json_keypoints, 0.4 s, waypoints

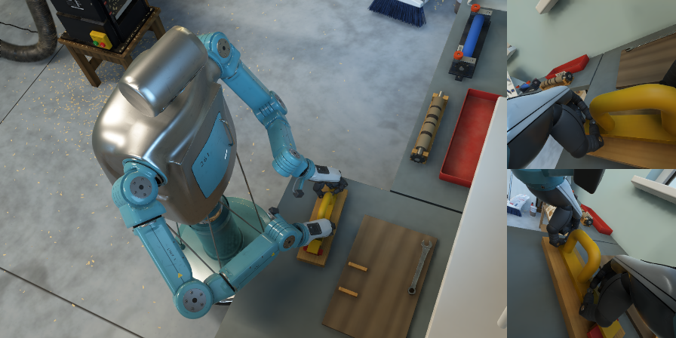R 472 -67 32, -8 16 -98, 81 58 3, 4, tips 18 33 106, 18 60 108, 6 43 74. L 470 75 32, 13 -12 -98, -80 -60 -3, 3, tips 17 -33 107, 18 -60 109, 7 -43 74. Base. Camera 740 -649 1473, -32 43 -84, 92 36 -16
{"right": {"points": [481.5, -87.2, 149.8, 462.7, -74.3, 31.4, 481.9, -60.5, 32.2], "thumb": [17.7, 33.1, 106.2], "index": [18.1, 59.9, 108.0], "middle": [5.9, 43.5, 73.8]}, "left": {"points": [454.6, 88.8, 149.7, 460.9, 67.7, 31.2, 479.5, 81.7, 32.0], "thumb": [17.4, -33.1, 106.6], "index": [18.2, -59.6, 108.5], "middle": [6.6, -43.2, 74.3]}, "base": [0.0, 0.0, 0.000]}

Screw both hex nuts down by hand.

{"right": {"points": [476.1, -89.5, 149.2, 461.3, -72.5, 30.8, 482.5, -63.9, 31.5], "thumb": [17.7, 33.7, 105.6], "index": [18.6, 57.2, 107.3], "middle": [5.8, 43.0, 73.7]}, "left": {"points": [459.3, 91.5, 150.3, 461.0, 70.0, 31.7, 481.3, 78.3, 32.5], "thumb": [17.4, -34.1, 104.9], "index": [18.3, -55.6, 106.5], "middle": [6.5, -43.5, 74.2]}}
